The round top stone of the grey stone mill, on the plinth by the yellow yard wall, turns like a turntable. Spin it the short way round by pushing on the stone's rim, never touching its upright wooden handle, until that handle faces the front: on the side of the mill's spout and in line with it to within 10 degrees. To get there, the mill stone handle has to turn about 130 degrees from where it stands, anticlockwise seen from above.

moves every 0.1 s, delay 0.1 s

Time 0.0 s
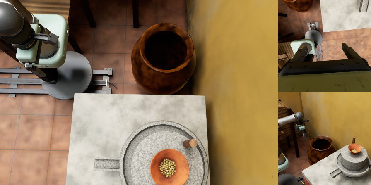C576 R420682330500600500497500400110e372669392

hold
B505500500
B517500500
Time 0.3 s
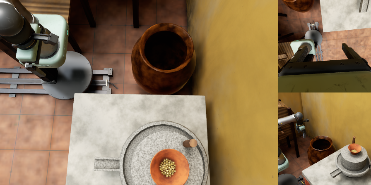C576 R420682330500600500497500400110e373669392

B533500500
B546501500
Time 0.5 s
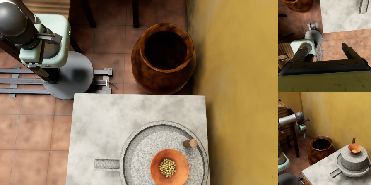C576 R427682330500600500497500400110e380669392

B552501500
B551500500
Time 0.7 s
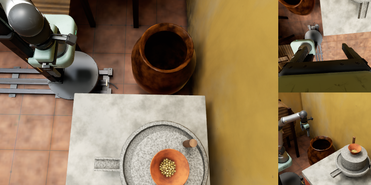C576 R439682330500600500497500400110e391669392

B544500500
B531500500
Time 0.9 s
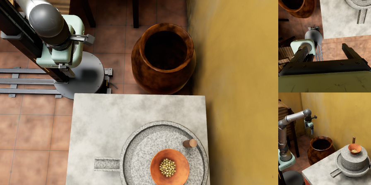C576 R449682330500600500497500400110e402669391

B515500500
hold
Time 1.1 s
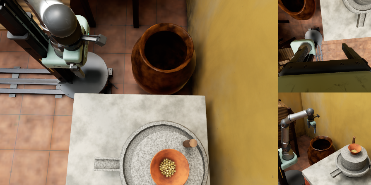C576 R454682329500600500497500400110e406669391

hold
hold
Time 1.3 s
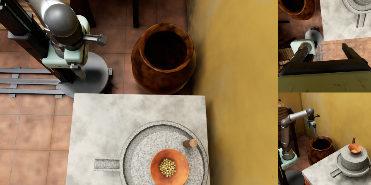C576 R453682330500600500497500400110e406669391

hold
hold
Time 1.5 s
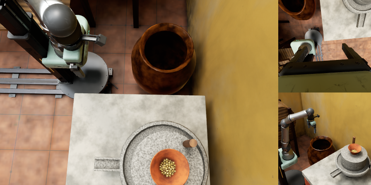C576 R453682330500600500497500400110e405669391

R506508496497501498494
R513518490493502495483
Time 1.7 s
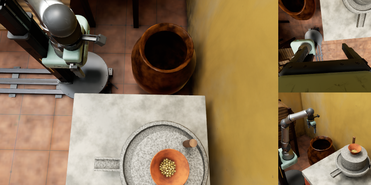C576 R454683329501600498496498400104e405669392

R521526486490503491500
R528531482488504488489
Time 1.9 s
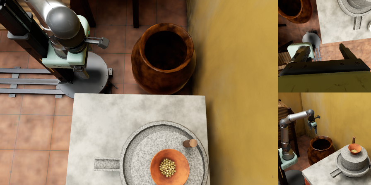C576 R458689326507599491493491401093e402669395

R531532481487504487500
R532530482487504486488
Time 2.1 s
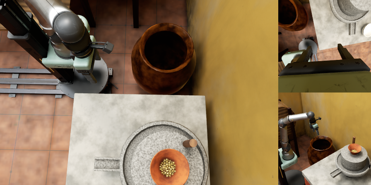C576 R465696321516597481489483402082e399668397

R533527484487504485500
R534525484488503485489
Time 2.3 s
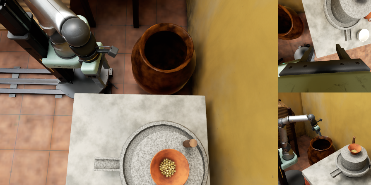C576 R472703318526592471484475405070e397668400

R535523486489503485500
R536521488489503484488
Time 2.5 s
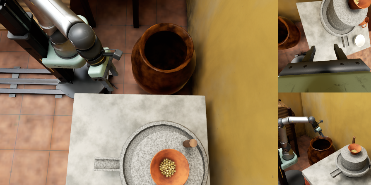C576 R480708314535586463478469407059e396668400

R537520490490502483500
R538519491491501483489
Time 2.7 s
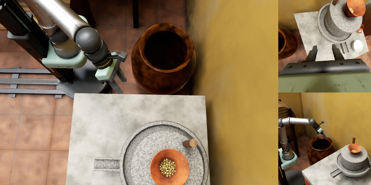C576 R488712312545578456473465410047e396668401

R539518493491501483500
R540517496492501482488
